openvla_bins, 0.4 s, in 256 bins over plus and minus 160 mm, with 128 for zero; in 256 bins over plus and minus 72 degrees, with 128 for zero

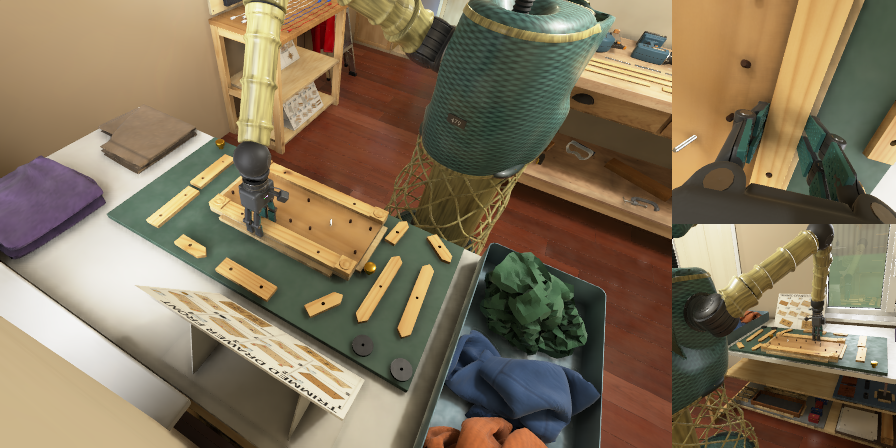R -214 -5 999, -7 65 76, -49 64 -59, 49. Base. Camera 825, 7 -65 -76

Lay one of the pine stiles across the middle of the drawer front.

129 123 120 128 128 128 135 128 128 128
